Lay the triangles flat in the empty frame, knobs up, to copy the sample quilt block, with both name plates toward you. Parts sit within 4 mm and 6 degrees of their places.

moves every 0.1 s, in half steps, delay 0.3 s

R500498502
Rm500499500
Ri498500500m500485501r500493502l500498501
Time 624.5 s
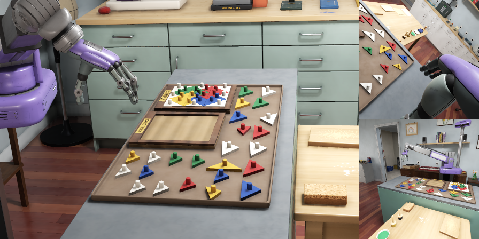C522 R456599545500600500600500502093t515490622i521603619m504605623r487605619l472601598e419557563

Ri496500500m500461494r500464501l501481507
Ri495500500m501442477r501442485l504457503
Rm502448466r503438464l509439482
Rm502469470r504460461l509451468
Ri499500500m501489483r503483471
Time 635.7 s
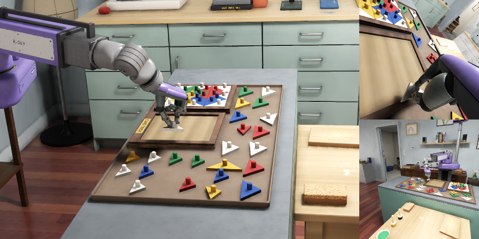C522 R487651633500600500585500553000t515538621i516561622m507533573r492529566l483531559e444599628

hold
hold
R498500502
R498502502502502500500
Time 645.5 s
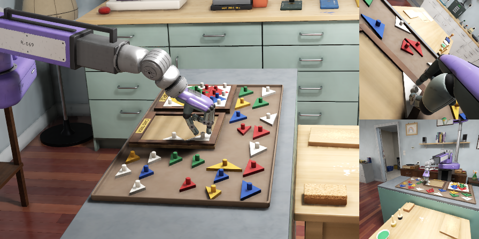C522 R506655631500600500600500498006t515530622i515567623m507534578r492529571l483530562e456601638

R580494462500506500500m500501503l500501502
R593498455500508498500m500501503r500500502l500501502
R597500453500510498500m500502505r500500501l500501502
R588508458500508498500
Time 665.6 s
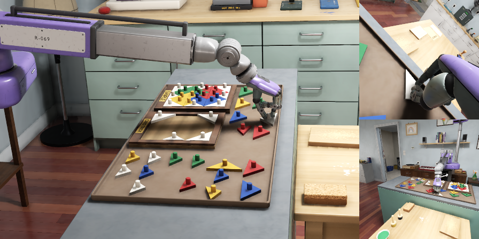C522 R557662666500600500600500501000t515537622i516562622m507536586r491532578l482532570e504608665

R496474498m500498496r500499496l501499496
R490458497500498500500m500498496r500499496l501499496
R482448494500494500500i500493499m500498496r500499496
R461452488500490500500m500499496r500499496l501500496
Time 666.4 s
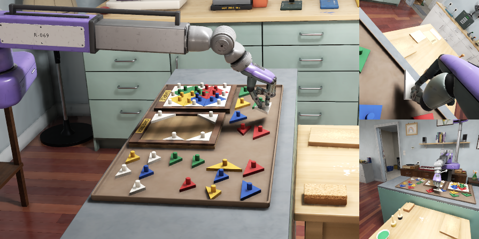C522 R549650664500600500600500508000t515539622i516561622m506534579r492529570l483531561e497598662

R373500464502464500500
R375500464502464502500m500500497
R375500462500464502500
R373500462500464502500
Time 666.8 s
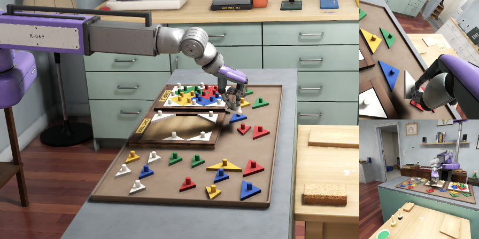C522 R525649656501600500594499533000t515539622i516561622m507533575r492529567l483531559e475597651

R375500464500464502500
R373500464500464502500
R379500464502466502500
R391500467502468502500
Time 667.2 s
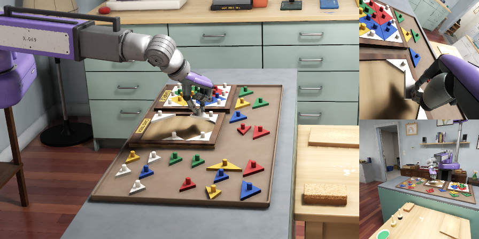C522 R498649648501600500583499556000t515539622i516561622m507533573r492529567l483531558e454597640

R406500471500472502500
R432504479500480504500
R453512485500488504500
R475528492500492502500
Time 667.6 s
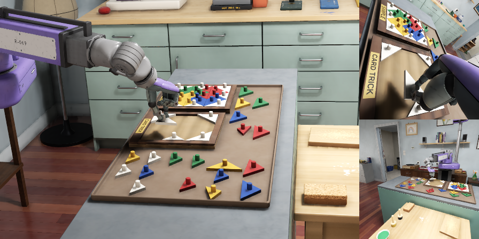C522 R475649641502600500568499574000t515539622i516561622m507533573r492529567l483531558e437597632

R488538497
R496528500
hold
hold
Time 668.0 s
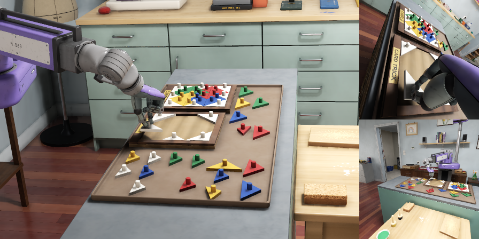C522 R469654639501600500563499578000t515539622i516561622m507533573r492529567l483531558e433601629

hold
R500504500
R502508500
R502510500
R500508498
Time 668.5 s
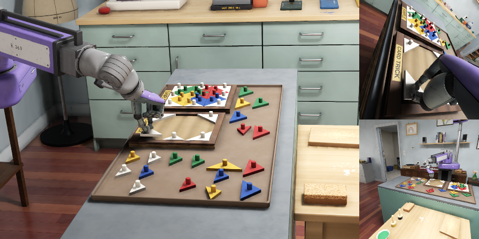C522 R469656639500600500563500578000t515539622i516561622m507533573r492529567l483531558e433603629

R495504493
R491502489
R493502491
R496504496
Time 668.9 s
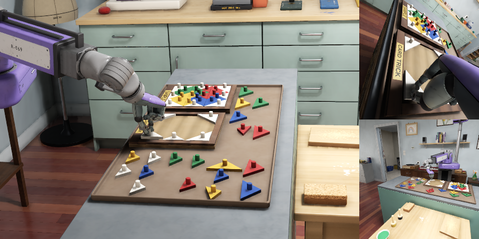C522 R469658639500600500563500578000t515539622i516561622m507533573r492529567l483531558e434604629

hold
hold
hold
R500498500t500504499i500497499
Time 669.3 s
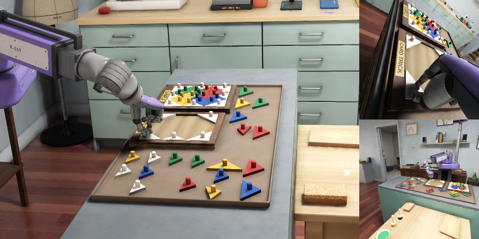C522 R468659637500600500563500578000t515539622i516561622m507533573r492529567l483531558e433605628

R500496500t500499500i500499500r500500501
Ri500501500r500500501
Rr500500499
Rt500500499i500501500r500500499
Rt500499500i500502500
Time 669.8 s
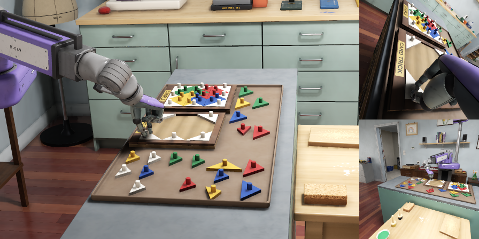C522 R468658637500600500563500578000t515537622i516562622m507533573r492529567l483531559e433605628

R498496500t500495500i499505501m500500501r500500501
R500492500t500493500m500500505r500500503l499501504
R500476500t500493500i499503500m500501505r500501507l500500505
R500464498i500499500l500500507
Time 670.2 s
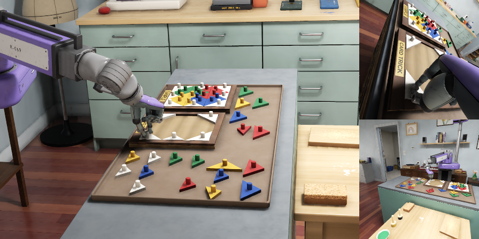C522 R468658637500600500563500578000t515536622i516564623m507533573r492529567l483531559e433604628

R502466480500496502500i500499500m500500506r499502507l500501508
R506476456500494502500m500501506
R511488429500490500500m500501506l500501505
R515498409500488500500
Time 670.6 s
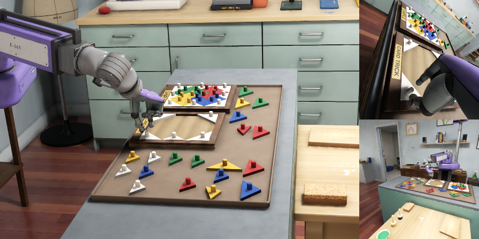C522 R468652636500600500562500579006t515530622i515566623m507534579r492530575l482531566e434600626

R517508403500486500500m500502503l500501502
R514516413500488500500
R510524437500492500500
R506526460498494500500
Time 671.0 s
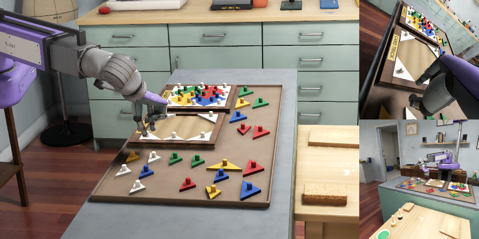C522 R471651618500600500555500583006t515529622i515566623m507535585r491531578l482532570e440599609

R504516482
R500504496
hold
hold
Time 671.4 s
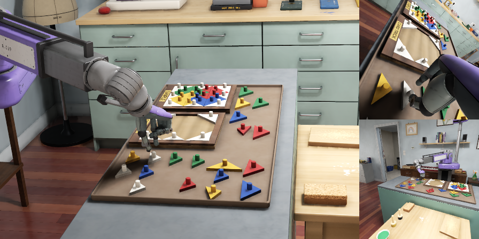C522 R473656608500600500551500586007t515529622i515566623m507536586r491531578l482532570e444603600

hold
hold
R500512500t500503500i501496499
R500524500t500504500i501495499
R500522502i500497500
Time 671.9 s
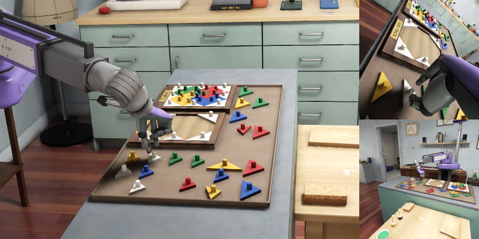C522 R473656609500600500551500586007t515529622i515566623m507536586r491531578l482532570e444603600

R498514502t500504500i500502500
Rt500503500
Rt500503501i500499500
Rt500503500i501496499
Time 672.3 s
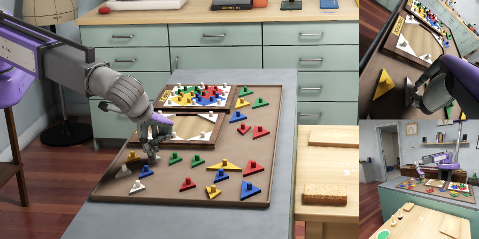C522 R473661609500600500551500586001t515533622i516563622m507536586r491531578l482532570e444607600

Rt500504500i501495499
R500500500t500505500
R500502500t500502499i499504501
Rt501506497i500499500m500499497r500499497l501500498
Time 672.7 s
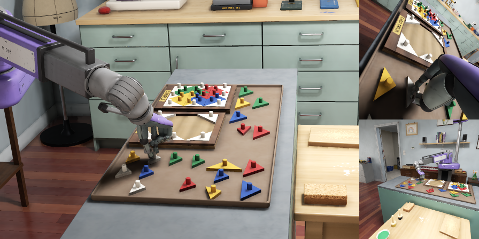C522 R473661609500600500551500586000t515536622i516561622m507536586r491531578l482532570e444607600

Ri500497499m500498496r500499496l502499496
Rt500507498i500494499m500498496
Rm500498496r500499496l501499496
R498496502m500498496r500499496l501499496
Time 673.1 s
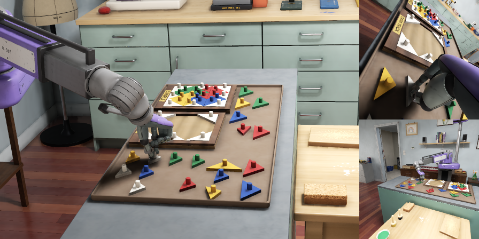C522 R473661609500600500551500586000t516539621i516563622m507536584r491531577l482532568e444608600

R498486502502500500500t500507498i501494499m500498496r500499496
R500474502t500508498i501494499m500499496r500499496l501500496
R501460506500506500500i501494499m500499496r500499496
R504450517500512500500
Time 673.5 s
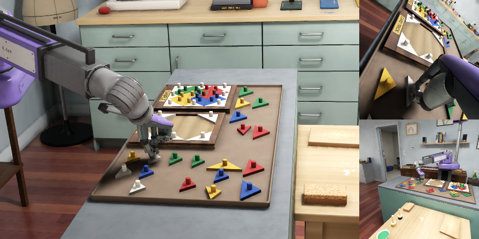C522 R473660609500600500551500586000t515539622i516562622m506534581r491530572l483530563e444607600

R512452539500528500500t501509497m500499496r500500496l500500498
R522462564500548500500
R529480595500570500500m501499496r500500497
R539492618500590500500
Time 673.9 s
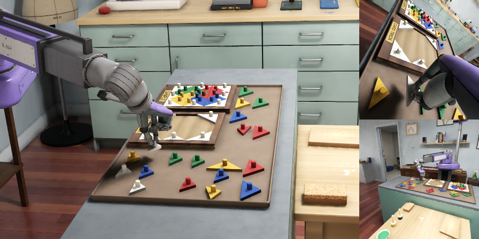C522 R475651613500600500560500580000t515539622i516562622m506533578r492529569l483531560e442599605

R550498625500598500500m500500497r500500497
R561498620498596498500
R565500615498592498500
R567500613498588498500
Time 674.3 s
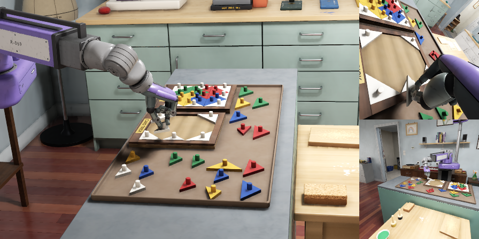C522 R483649635498600501595501532000t515540622i516562622m507533575r492529567l483531558e437596636

R550498609498580498500
R522498607498574498500
R499500588500560498500
R490504559500542498500
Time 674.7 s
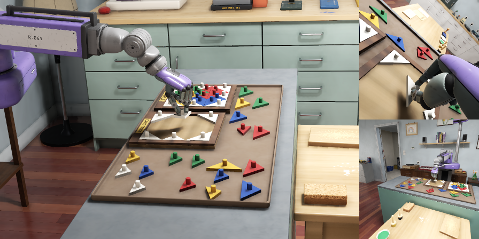C522 R495649659498600500595502469000t515540622i516562622m507533573r492529566l483531558e444596669

R493518535500528498500
R496534518500514500500
R499532506
R500514500
